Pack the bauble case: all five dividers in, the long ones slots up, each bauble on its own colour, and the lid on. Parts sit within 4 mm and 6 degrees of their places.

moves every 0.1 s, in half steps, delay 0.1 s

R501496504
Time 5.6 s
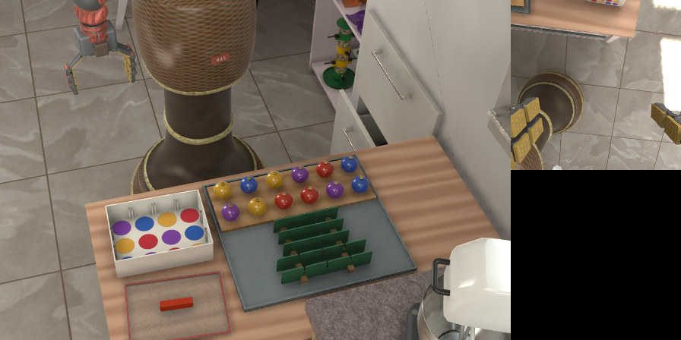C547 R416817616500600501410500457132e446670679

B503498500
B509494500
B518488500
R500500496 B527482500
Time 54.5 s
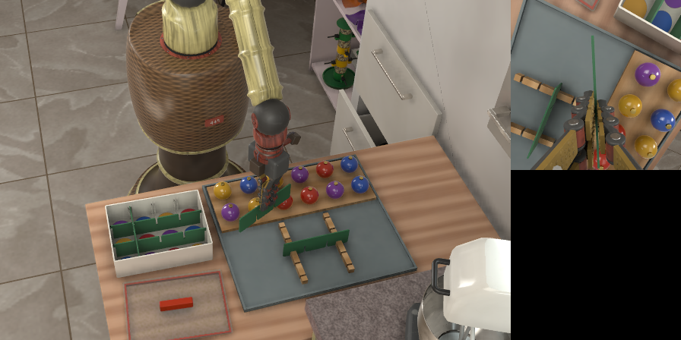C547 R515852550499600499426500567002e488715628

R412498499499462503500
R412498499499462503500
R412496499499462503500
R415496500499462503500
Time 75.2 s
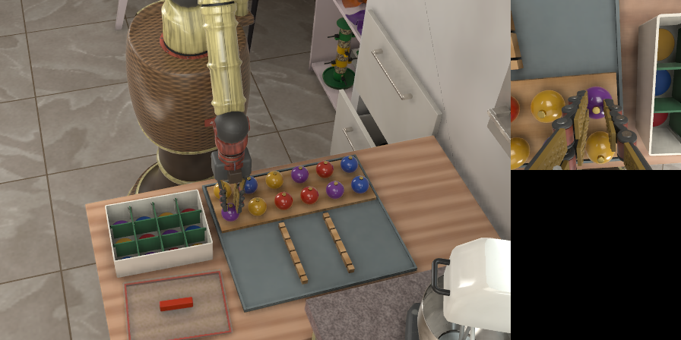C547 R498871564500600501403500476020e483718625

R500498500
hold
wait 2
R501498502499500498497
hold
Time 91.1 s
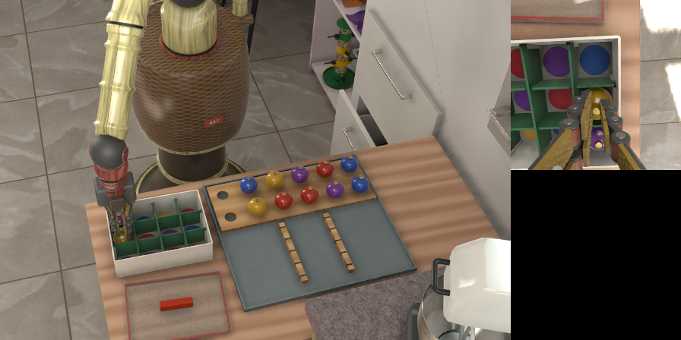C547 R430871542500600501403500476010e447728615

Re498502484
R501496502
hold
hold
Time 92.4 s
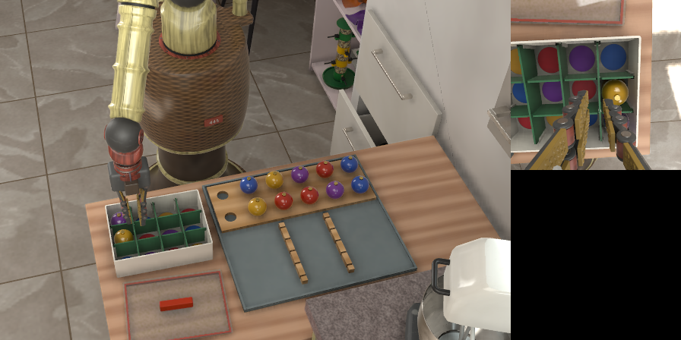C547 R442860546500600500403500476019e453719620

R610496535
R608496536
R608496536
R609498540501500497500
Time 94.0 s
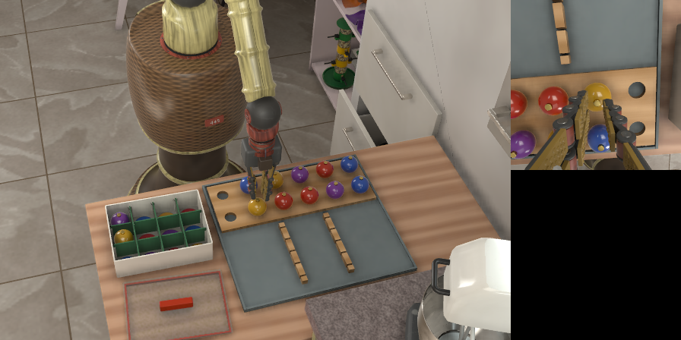C547 R516865570500600501403500476019e492714632

hold
R498498501
R497498499
R496498500
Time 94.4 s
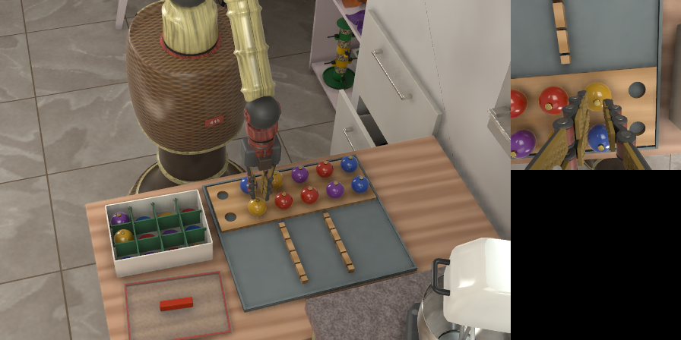C547 R516865569500600501403500476019e492714631

R496498500
hold
hold
hold
R499504503
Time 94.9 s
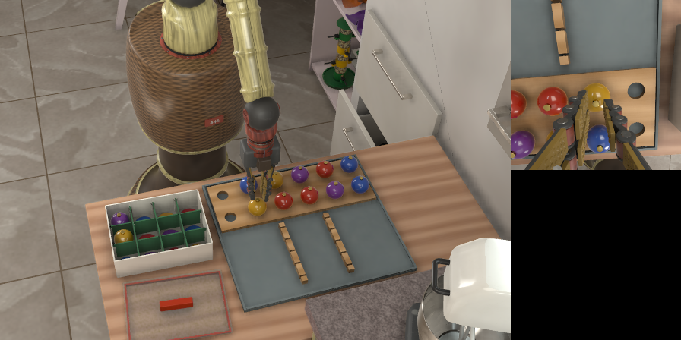C547 R515865569500600501403500476019e491714631

R499510503
R498518501
R498520501
R499520503
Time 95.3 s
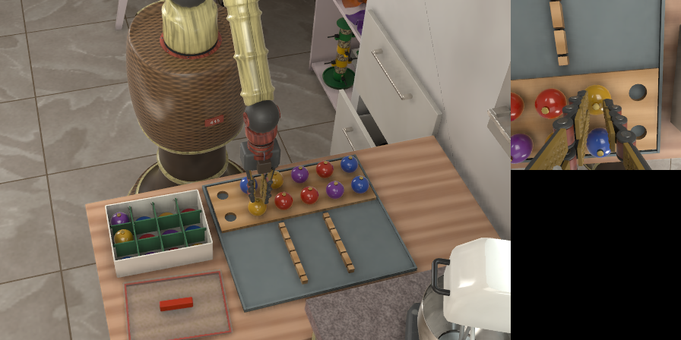C547 R516869569500600501403500476019e492716629

R499514503
hold
hold
R498498501500500500490
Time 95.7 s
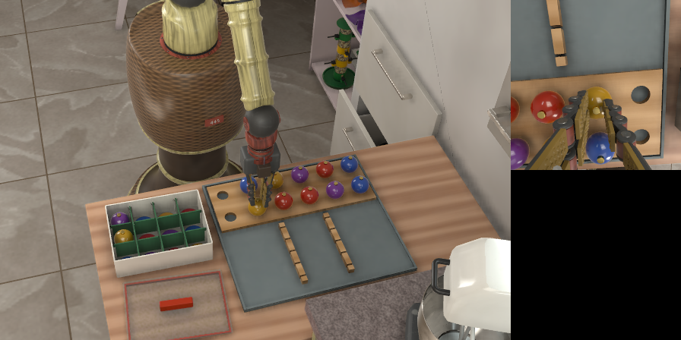C547 R516871569500600501403500476019e493718628

R498498501
hold
hold
hold
hold
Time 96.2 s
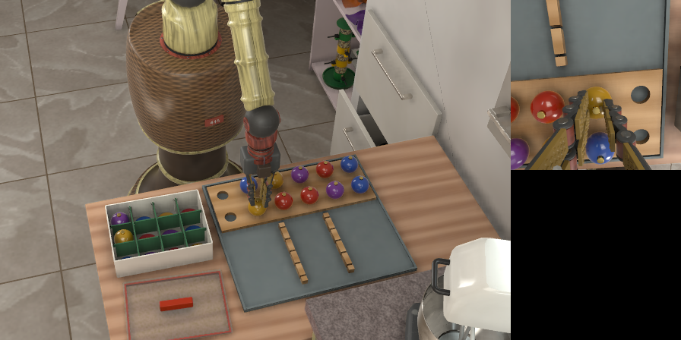C547 R516871569500600501403500476014e493718628

hold
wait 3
R497488503
R497472503
R496446501
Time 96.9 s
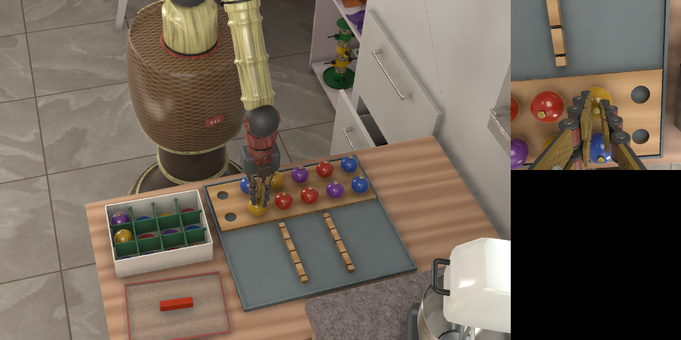C547 R515870569500600501403500476010e492716629

R489426500
R471418496
R447422495
R419446495
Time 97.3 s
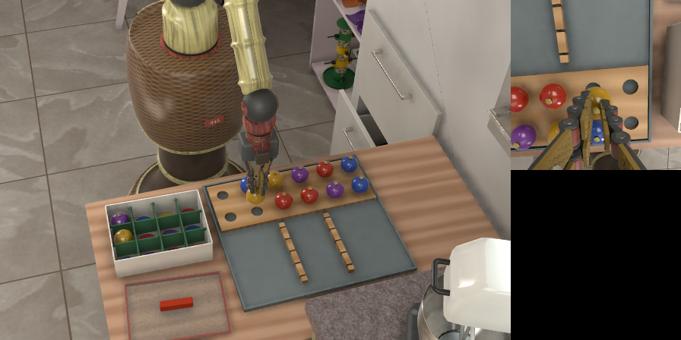C547 R512855569500600500403500476010e486708637

R403470492
R394490491
R394498491
R394498491
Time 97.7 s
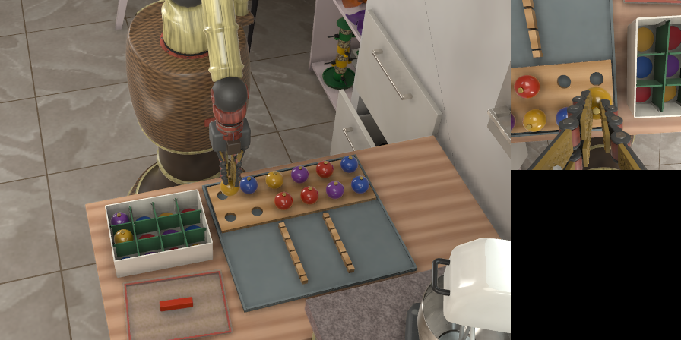C547 R494850568501600501403501476010e479705639

R394498491
R395498493
R396502492
R407510493
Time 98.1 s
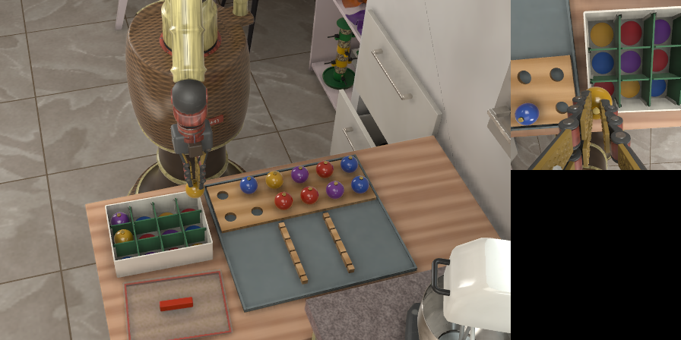C547 R472850566501600501403501476010e469705638

R423520495
R452524497
R478522500
R494510502
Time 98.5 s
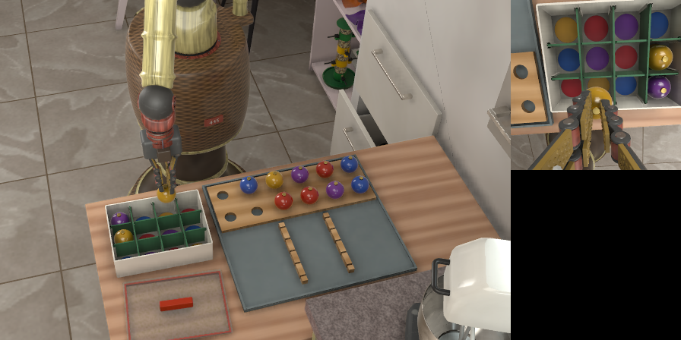C547 R456854564501600501403501476010e461708634

hold
hold
hold
R501498502
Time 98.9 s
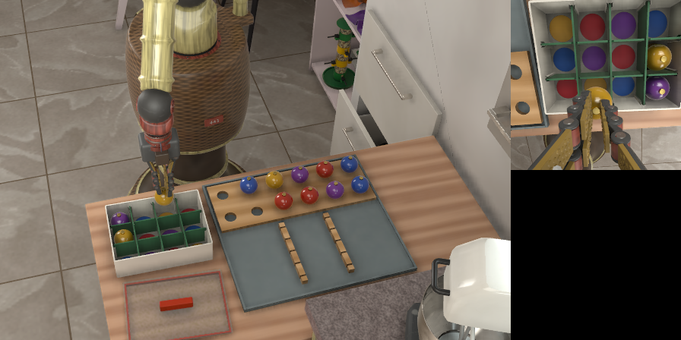C547 R455855564500600501403500476010e461708634

hold
R503498503
R505496502
R503496503
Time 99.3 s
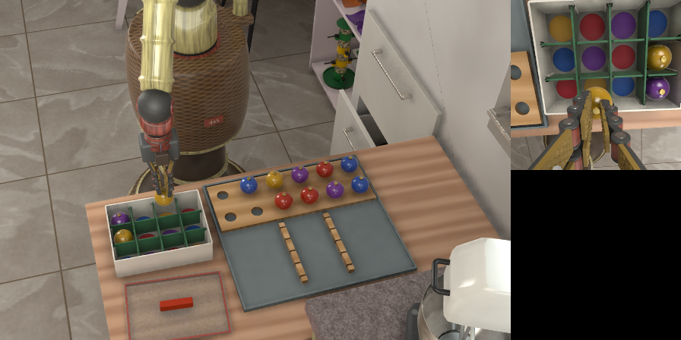C547 R456856564500600501403500476010e461708634

hold
hold
R501506504
R501518504
R501538504
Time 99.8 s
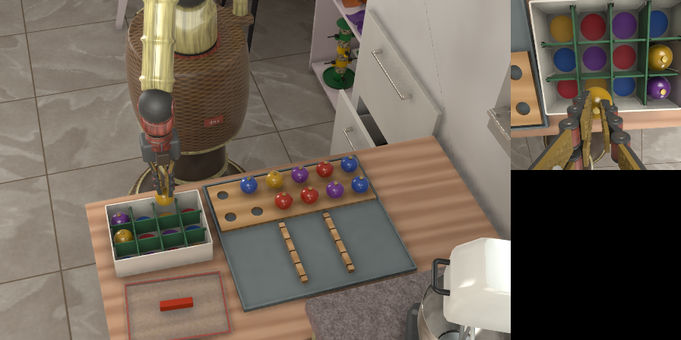C547 R456857564500600501403500476010e461709632

R499552503
R499556503
R501550502
R501534504
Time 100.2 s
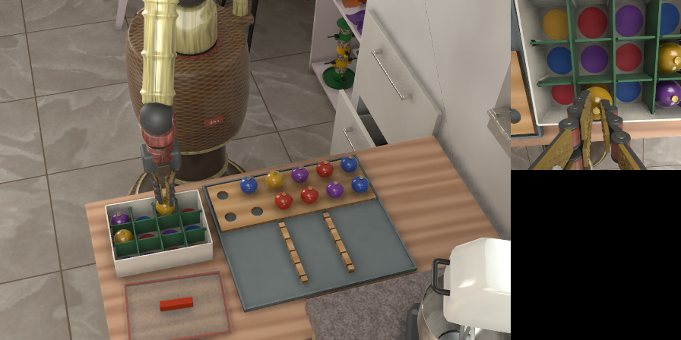C547 R456867564500600501403500476010e461714627

R501520504497498499509
R501506502
R500500504500500500500
hold
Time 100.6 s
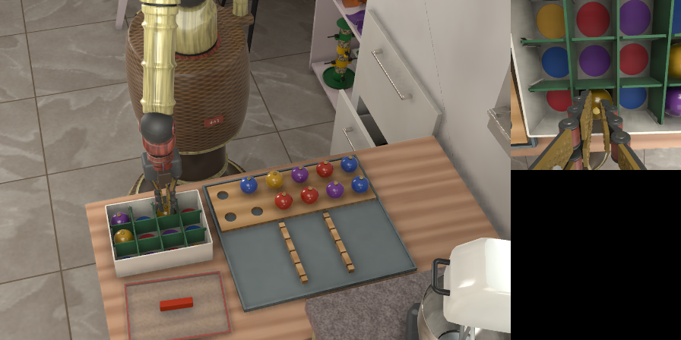C547 R456872564501600500403501475010e460717625

hold
hold
hold
R501496502
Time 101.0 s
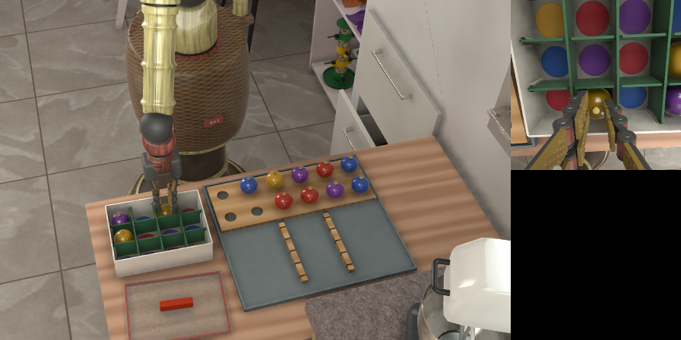C547 R456872564500600501403501475019e460718625

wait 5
Re503496490
hold
R501496504
hold
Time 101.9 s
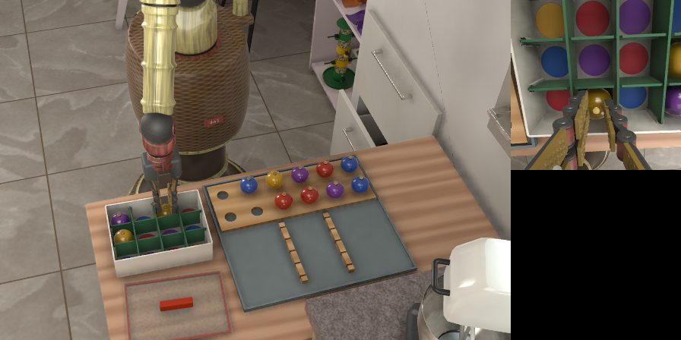C547 R456872564500600501403501475019e460717624

R501494502
R501484502
R503470503
R515450511
R533440519
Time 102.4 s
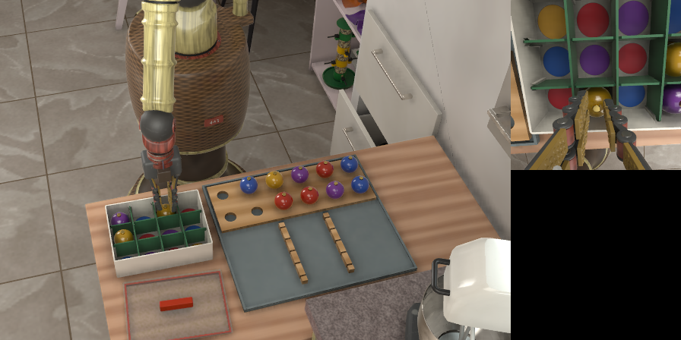C547 R456870564500600501403501475019e460715626

R562450532
R585470543
R596486549
R598494550
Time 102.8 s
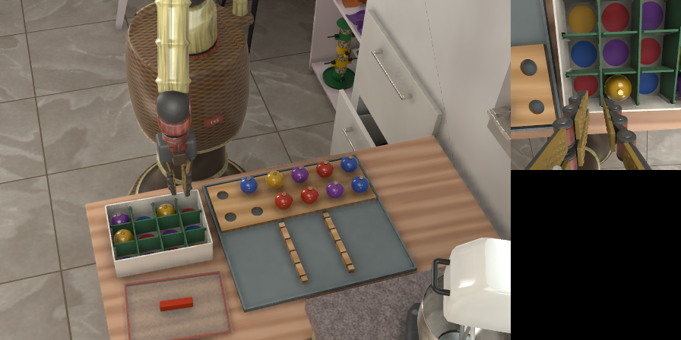C547 R470860571500600500403500475019e469707636

R596498551
R596498551
R596498551
R596500549
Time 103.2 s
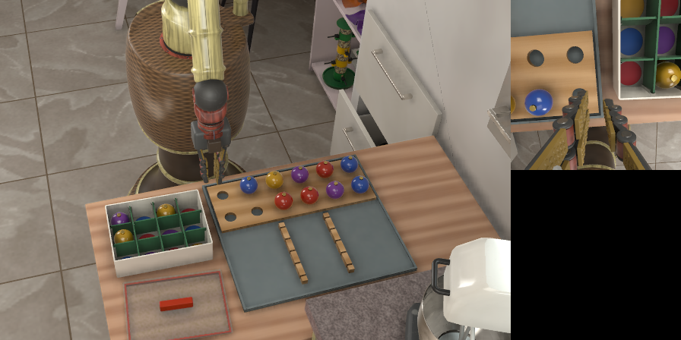C547 R488860580499600500403500475019e477705640

R588506546
R575512540
R549518526
R522520513
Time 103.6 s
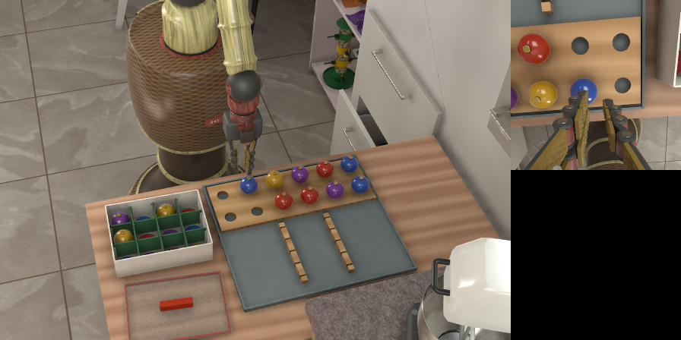C547 R508862591499600500403499475019e487706644

R506512504
hold
hold
hold
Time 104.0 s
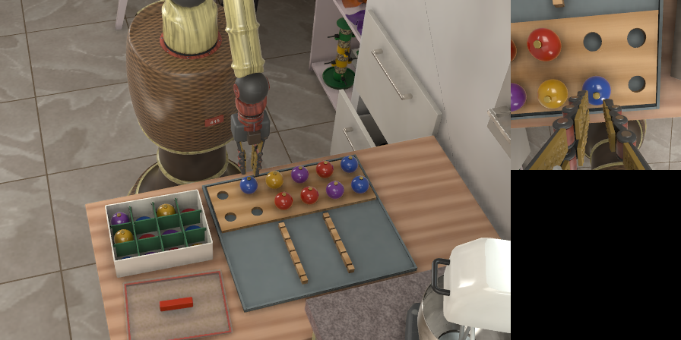C547 R509865591500600501403500475019e488707643

hold
R497498499
hold
R496498500
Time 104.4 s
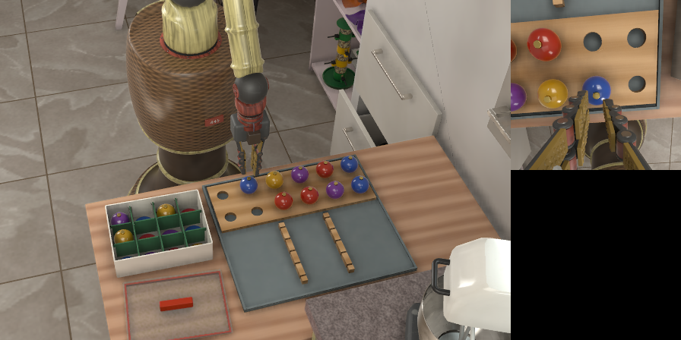C547 R509865591500600501403500475019e488707643

hold
hold
hold
R498504501
R498512501
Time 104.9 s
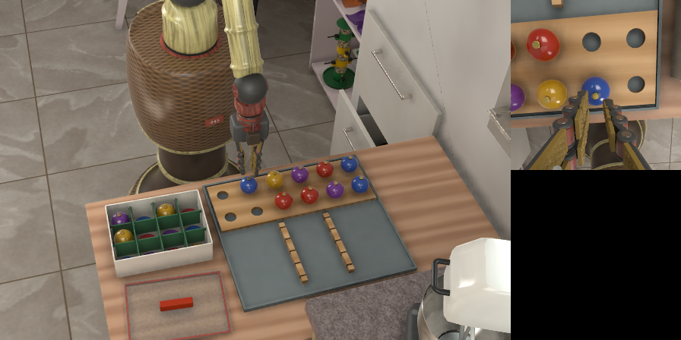C547 R509865591500600501403500475019e488707642

R499520503
R501522502
R499518503
R498512501
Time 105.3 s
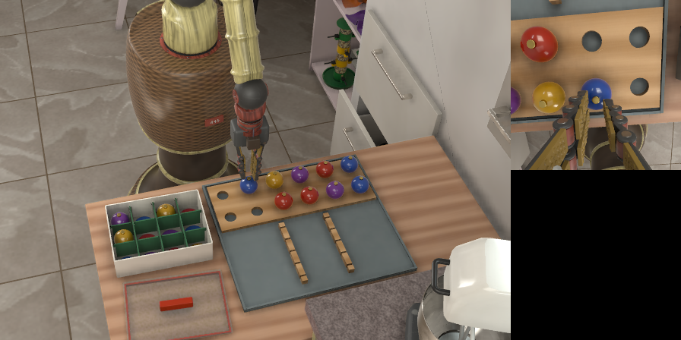C547 R509869591500600501403500475019e489709640

hold
R498500501
R498498501498500501490
hold
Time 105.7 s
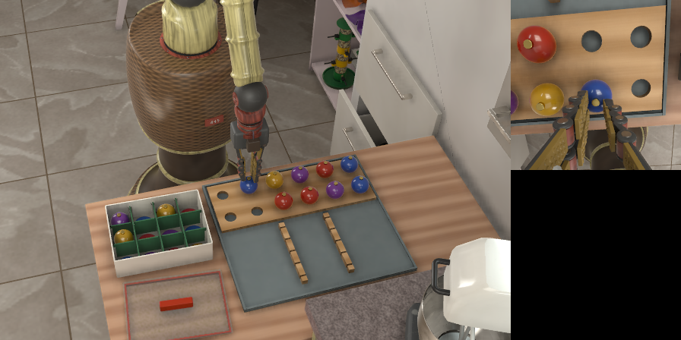C547 R509871591500600501403500475019e490710639

hold
hold
hold
hold
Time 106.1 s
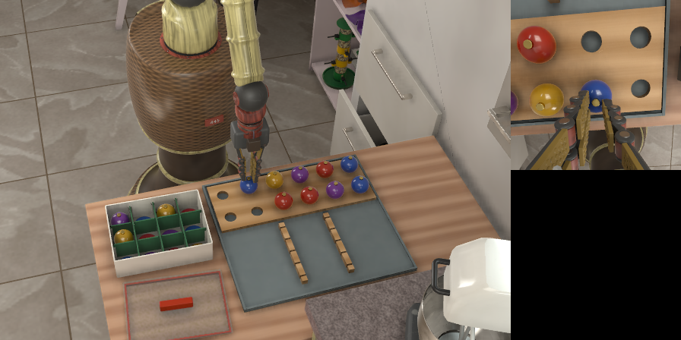C547 R509871591500600500403500475013e490710639

R497498503
hold
R497498503500500500497
R498498501502500499507
hold
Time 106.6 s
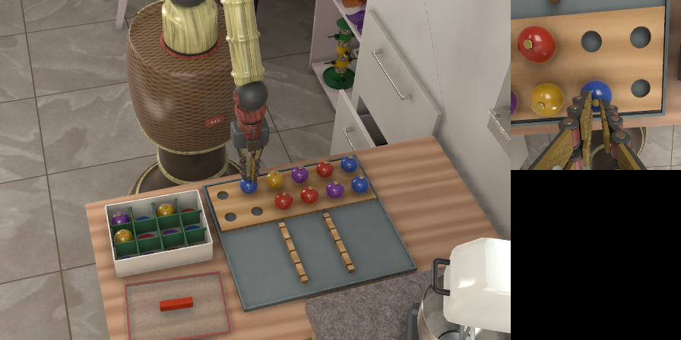C547 R509871591500600500403500475010e490710639

R498498501500500500500
hold
hold
hold
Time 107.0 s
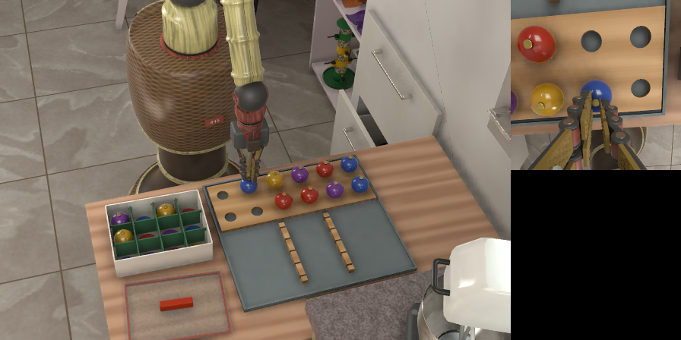C547 R509871591500600500403500475010e490710639

hold
R498486501
R496470501
R496444500
R490424495
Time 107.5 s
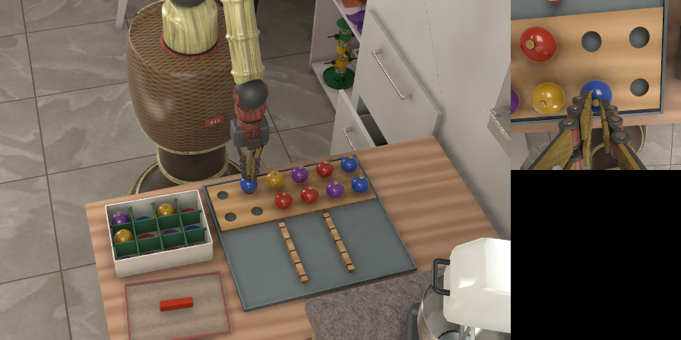C547 R509868591500600500403500475010e489709641

R472416478
R452426463
R432452445
R420476436
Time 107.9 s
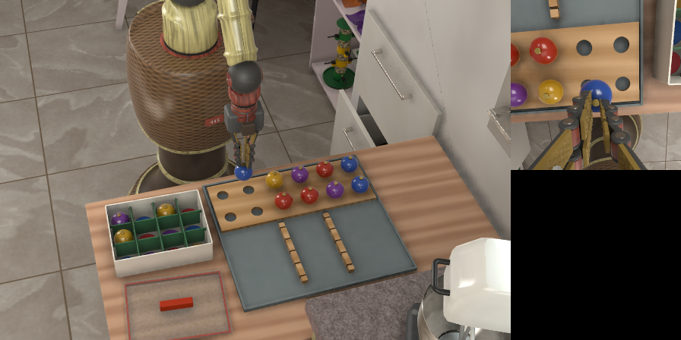C547 R504853587500600500403500475010e483701648

R414492432
R414496432
R413498435
R413498435
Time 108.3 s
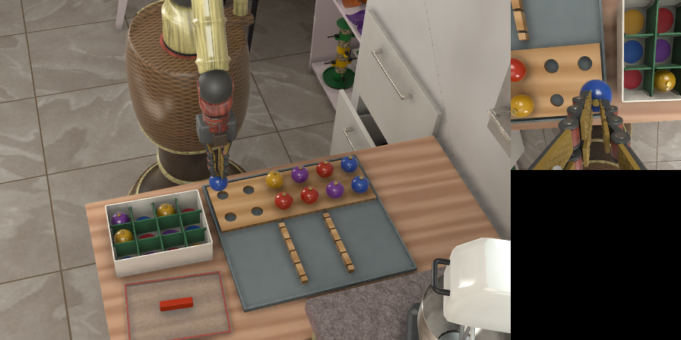C547 R485850571501600501403501475010e473704640

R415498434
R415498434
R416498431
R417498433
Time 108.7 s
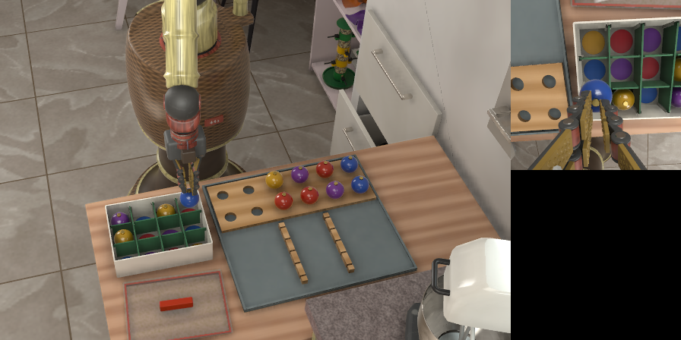C547 R467850557501600501403501475010e465709631

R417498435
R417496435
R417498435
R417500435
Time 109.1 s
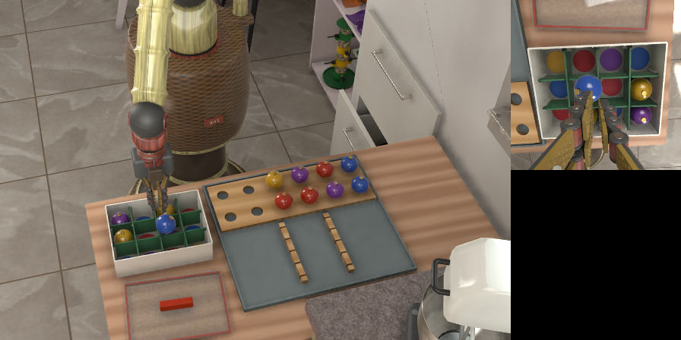C547 R449850543501600501403501475007e457716622

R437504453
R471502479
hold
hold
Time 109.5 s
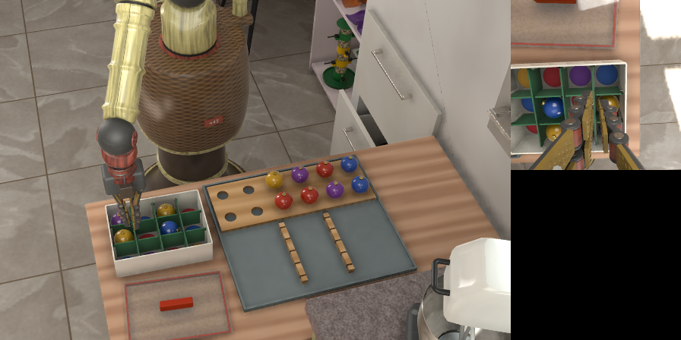C547 R438851534501600501403501475007e452720618

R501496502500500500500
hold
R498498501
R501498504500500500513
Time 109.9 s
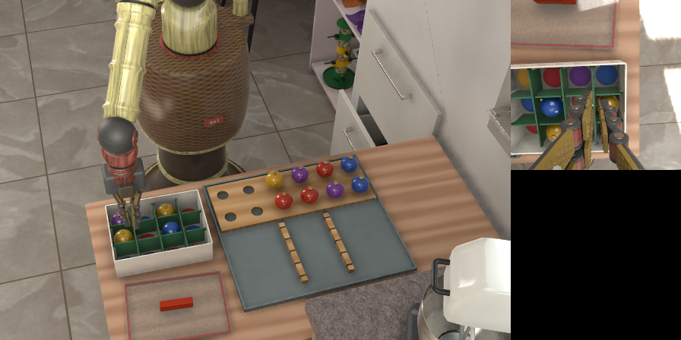C547 R438851534501600501403501475007e452720618

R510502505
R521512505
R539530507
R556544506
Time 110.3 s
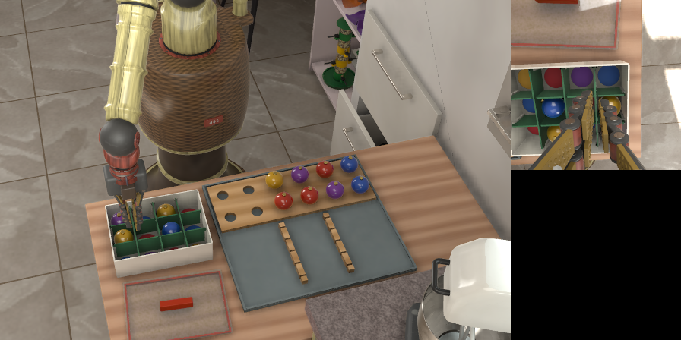C547 R440853534501600501403501475010e453721617

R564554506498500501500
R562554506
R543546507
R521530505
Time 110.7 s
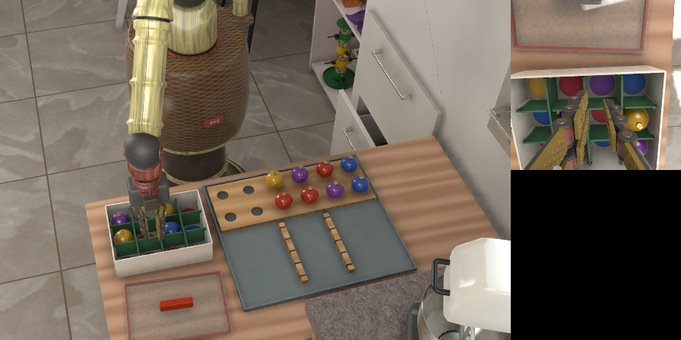C547 R454866535500600501403500475020e460726613

R505512502
hold
R501496502
hold
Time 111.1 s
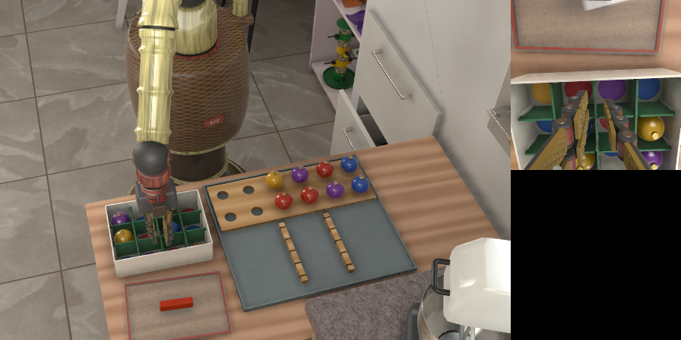C547 R455869535500600500403500475020e460728612

hold
hold
R501496504
R503494503
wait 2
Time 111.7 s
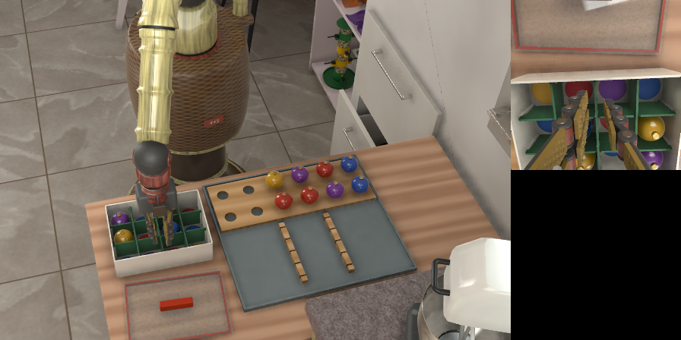C547 R455869535500600500403500475020e460727612

hold
R501506504
R500514504
R500524506
R501528504
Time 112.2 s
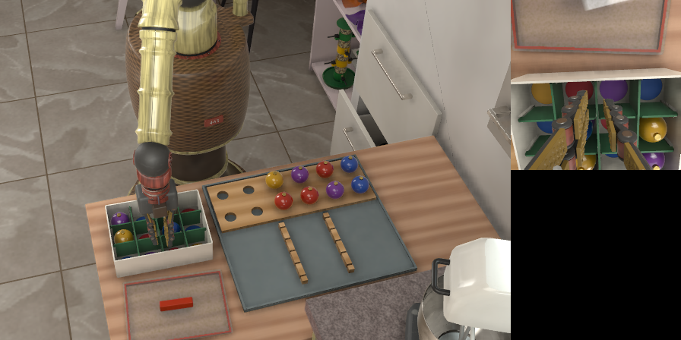C547 R455871536500600501403500475020e460729611

R501528504
R501520502
hold
hold
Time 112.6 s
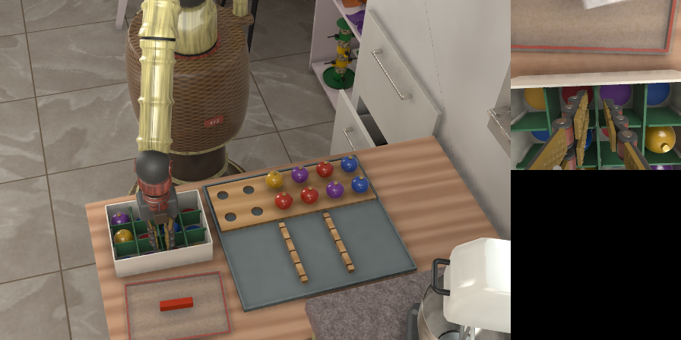C547 R455876536500600501403501475020e460732609

R501496502498500501480
hold
hold
hold
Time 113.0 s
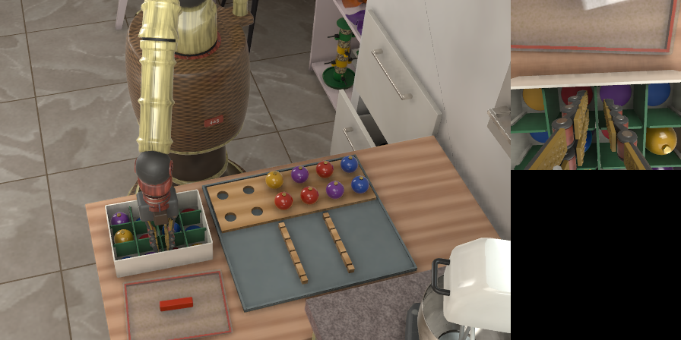C547 R455877536500600500403500475020e460732609

hold
hold
hold
hold
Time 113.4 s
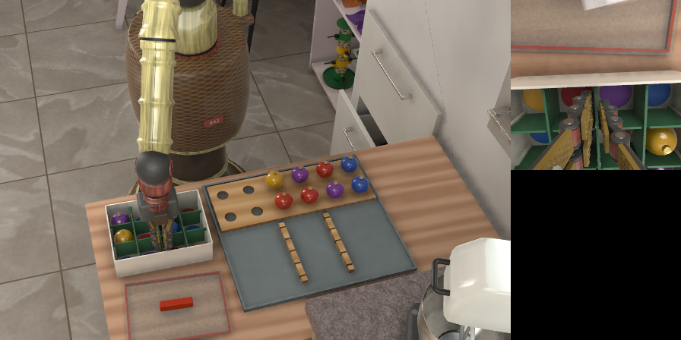C547 R455877536500600500403500475003e460732609

hold
hold
hold
hold
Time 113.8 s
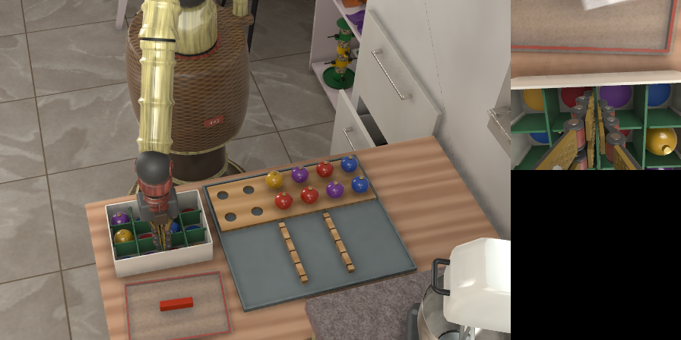C547 R455877536500600500403500475002e460732609

R501484504
R501470504
R501454502
R501444502
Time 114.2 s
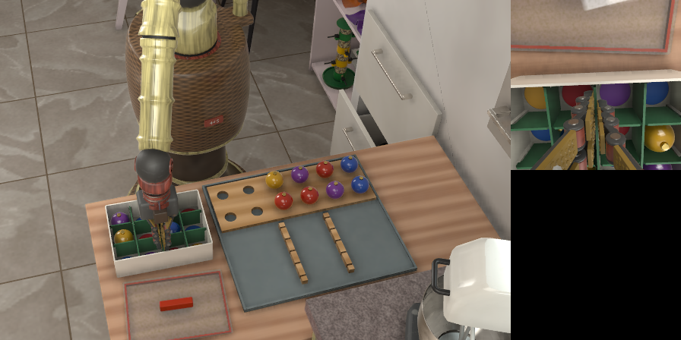C547 R455873536500600500403500475002e460729611

R501434502
R503426503502502499500
R519424504502510499500
R537428503500518500500
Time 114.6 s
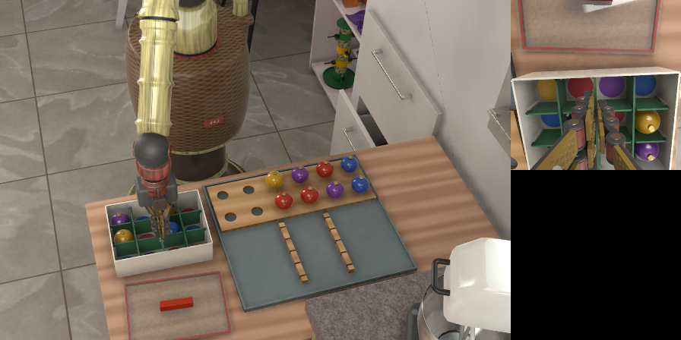C547 R456860536500600500403500477002e461721617

R557452504501528502500
R570478503503536501500
R574496504502538499500
R574498504499538498500
